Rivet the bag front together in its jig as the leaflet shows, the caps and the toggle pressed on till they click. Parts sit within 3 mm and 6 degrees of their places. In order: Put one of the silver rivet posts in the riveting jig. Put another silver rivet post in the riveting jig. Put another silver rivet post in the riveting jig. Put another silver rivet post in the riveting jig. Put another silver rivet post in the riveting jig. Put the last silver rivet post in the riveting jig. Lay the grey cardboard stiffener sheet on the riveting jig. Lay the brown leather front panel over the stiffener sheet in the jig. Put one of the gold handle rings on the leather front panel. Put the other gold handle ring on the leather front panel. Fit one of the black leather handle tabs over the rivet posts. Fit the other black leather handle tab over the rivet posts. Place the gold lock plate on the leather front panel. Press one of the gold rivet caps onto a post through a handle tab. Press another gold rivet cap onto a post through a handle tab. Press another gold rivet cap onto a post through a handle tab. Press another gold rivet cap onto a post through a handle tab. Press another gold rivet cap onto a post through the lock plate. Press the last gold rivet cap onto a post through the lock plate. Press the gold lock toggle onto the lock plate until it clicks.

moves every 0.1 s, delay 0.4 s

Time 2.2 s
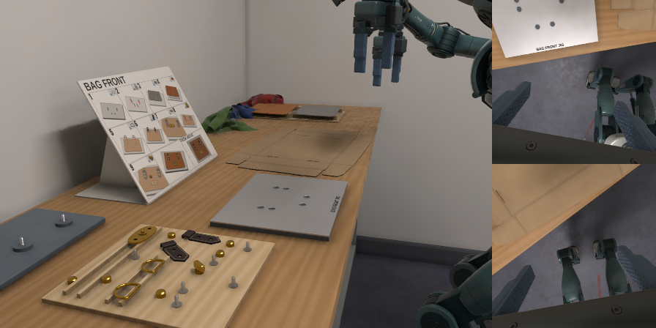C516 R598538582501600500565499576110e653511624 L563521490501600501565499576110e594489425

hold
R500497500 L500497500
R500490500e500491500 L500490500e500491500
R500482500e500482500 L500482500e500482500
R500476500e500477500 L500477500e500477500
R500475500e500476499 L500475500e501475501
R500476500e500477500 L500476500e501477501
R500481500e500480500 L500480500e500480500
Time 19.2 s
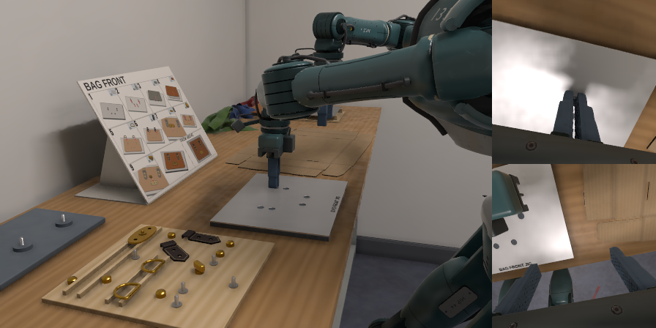C516 R545554523500600500530500595092e604506569 L514588504500600500531500595005e515523430

L500490500
L499481496
L498473490
L495474477500500500504e481485476
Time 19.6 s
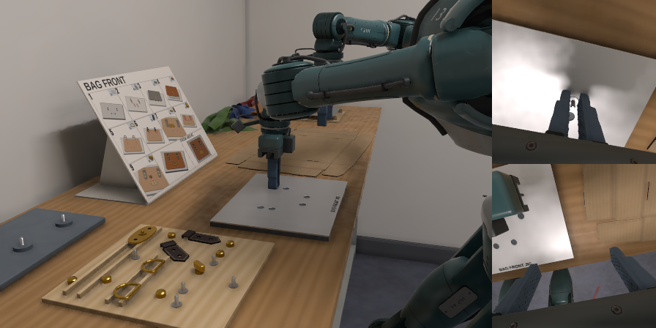C516 R545554523500600500530500595092e604506569 L514588504500600500531500595012e516523430

L491485460e474489459
L488495447
L488500443
L489500444
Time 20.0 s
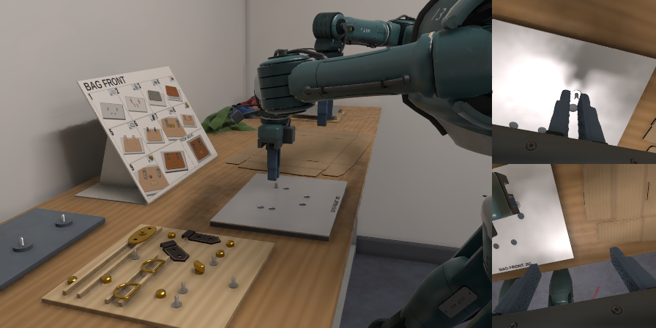C516 R545554523500600500530500595092e604506569 L514581503500600500531500595012e513519427

L489501445
L488501444e491497445
L488501443e495495444
L489500444e499494445
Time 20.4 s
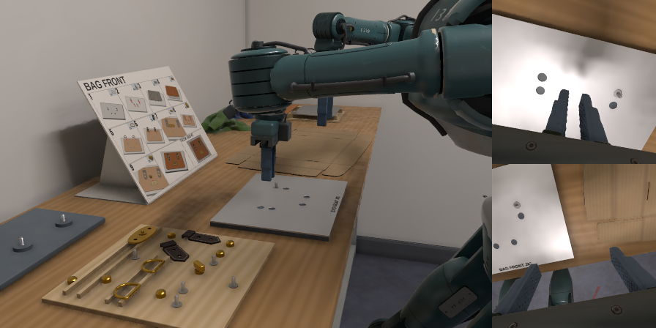C516 R545554523500600500530500595092e604506569 L510577483499600501531500595016e502517407

L489501443
L488501444
L488500445
L488500444
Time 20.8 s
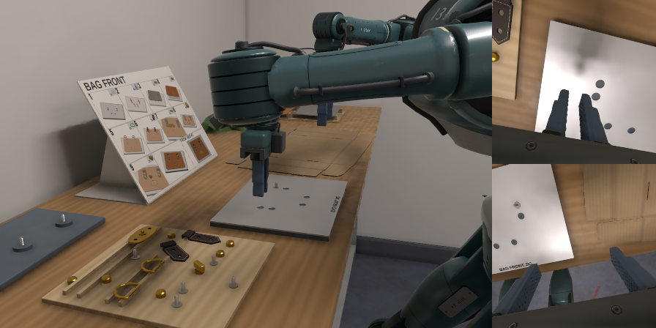C516 R545554523500600500530500595092e604505569 L505577459500600501531499595016e498516384

L489501444
L489501445e524494451
L490500447e525491458
L490502452
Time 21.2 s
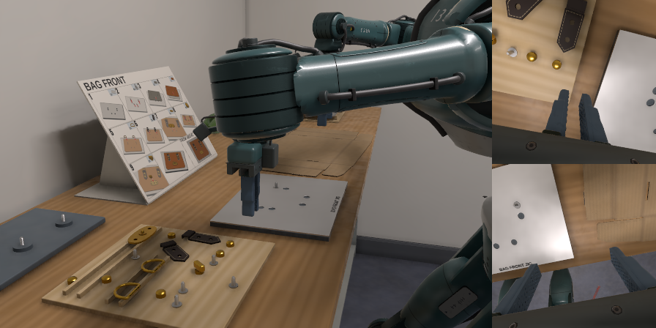C516 R545554523500600500530500595092e604506569 L500577435500600501531499595016e501515360

L492505461
L494509472
L497513485
L499513494
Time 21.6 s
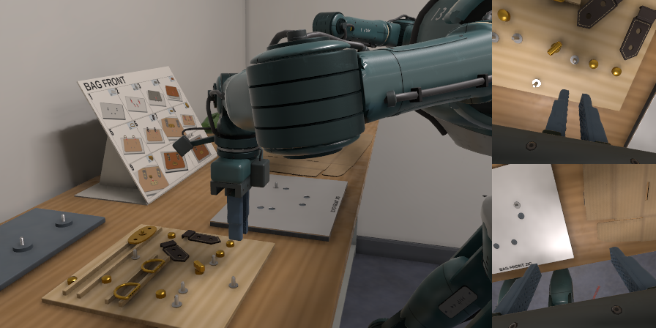C516 R545554523500600500530500595092e604505569 L495577412500600501531499595016e511512339

hold
hold
hold
hold
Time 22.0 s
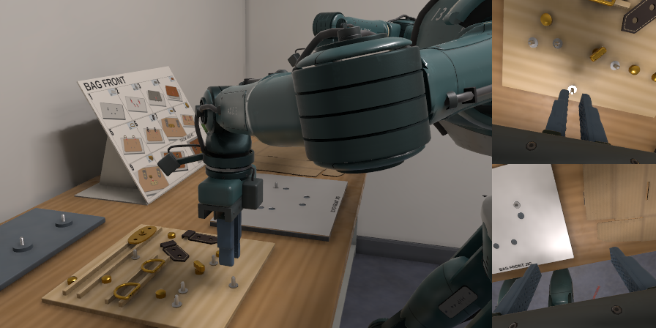C516 R545554523500600500530500595092e604506569 L492581400500600501531499595016e518513330

hold
L500500501
hold
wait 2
L500506501
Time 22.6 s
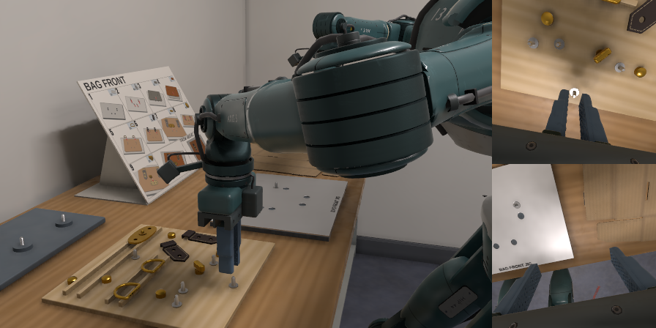C516 R545554523500600500530500595092e604506569 L492583400500600500531500595016e518513330

L499512502
L499513501
L499511500499499500500
L500509500
L501506500500500500500
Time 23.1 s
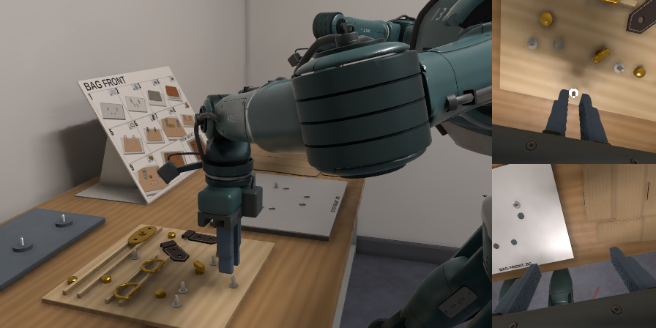C516 R545554523500600500530500595092e604506569 L492583400500600500531500595016e518514330

L500503500
L500501500
hold
L500500500500500500484
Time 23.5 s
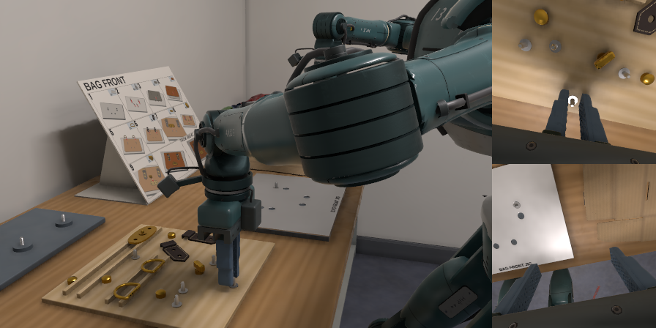C516 R545554523500600500530500595092e604506569 L492588400500600500530500595016e517515332

hold
hold
hold
hold
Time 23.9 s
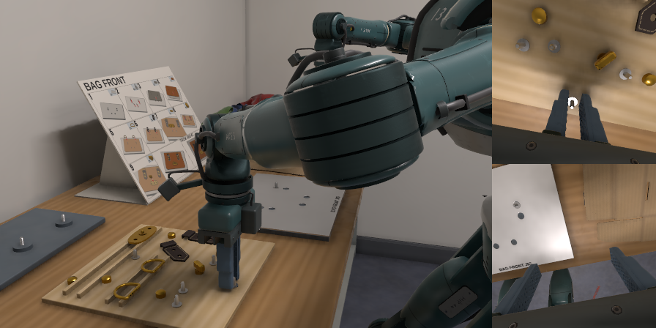C516 R545554523500600500530500595092e604506569 L492589400500600500531500595016e517516332

hold
hold
hold
L500492500
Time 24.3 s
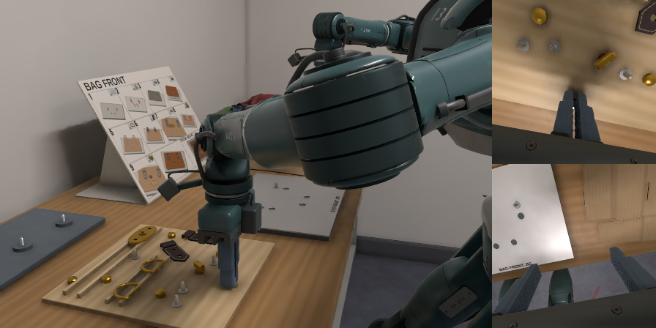C516 R545554523500600500530500595092e604506569 L492589400500600500531500595005e517516332

L500483501
L501475507
L503473514
L505480530
L507490546e474498534
L508498554e471500544
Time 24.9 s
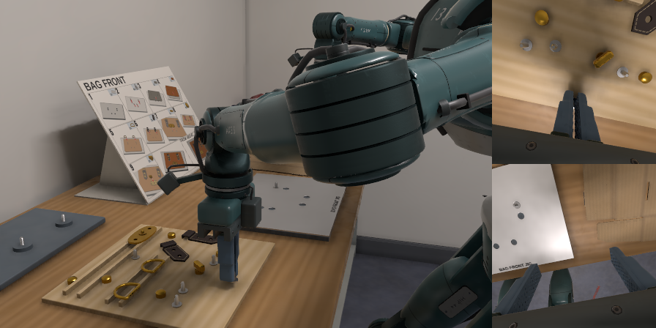C516 R545554523500600500530500595092e604506569 L492586400500600500531500595005e517515331

L508500554e475504545
L509500554501500500500e478504549
L509500553
L508500553
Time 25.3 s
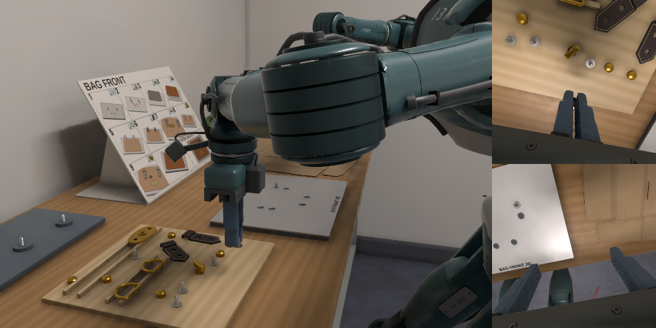C516 R545554523500600500530500595092e604506569 L494578412500600500531500595005e511513340

L508499554
L509500553
L509500553
L509501551e500500549
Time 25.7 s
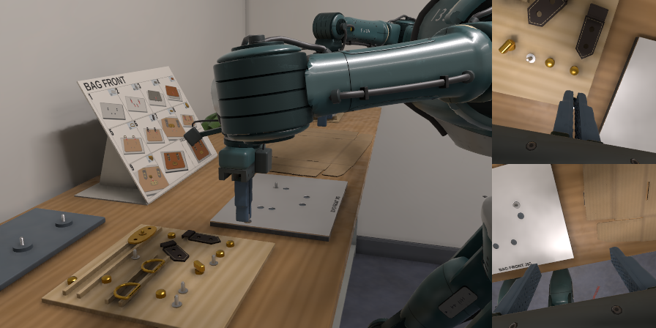C516 R545554523500600500530500595092e604506569 L498578435500600499531500595005e501514360

L508503546
L505511536
L503518523
L502520510
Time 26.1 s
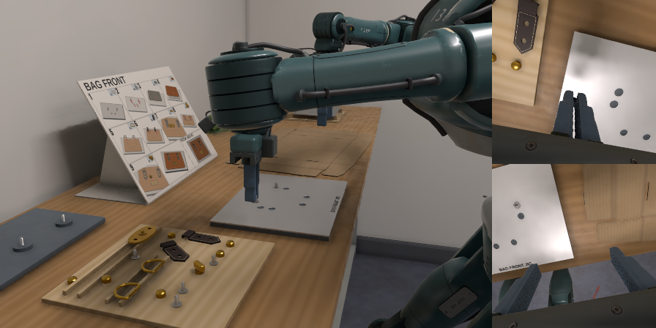C516 R545554523500600500530500595092e604506569 L501577457500600499531500595005e498516383

L500517503
L500510500
hold
hold
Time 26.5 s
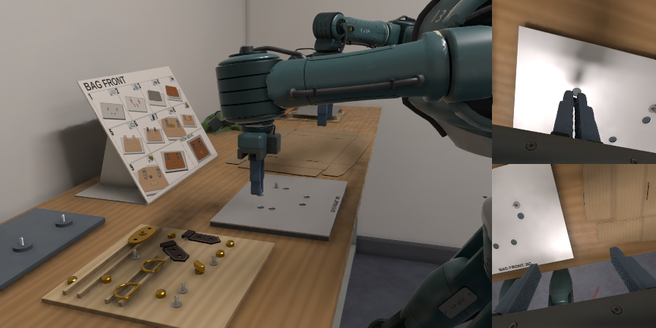C516 R545554523500600500530500595092e604506569 L504582473500600499531500595005e500519398

hold
hold
hold
L499500499
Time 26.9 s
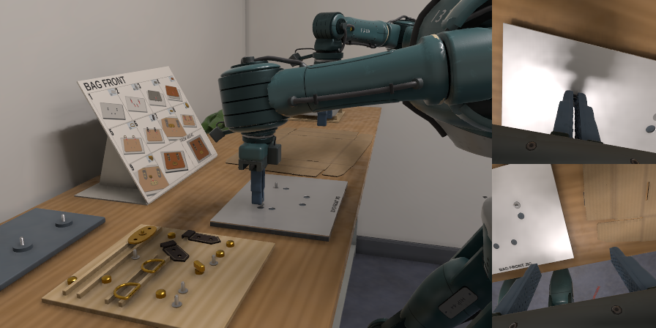C516 R545554523500600500530500595092e604506569 L504586474500600500531500595005e500521399

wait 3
L501502500
L501504500
L500504500
L500503500
L500503500
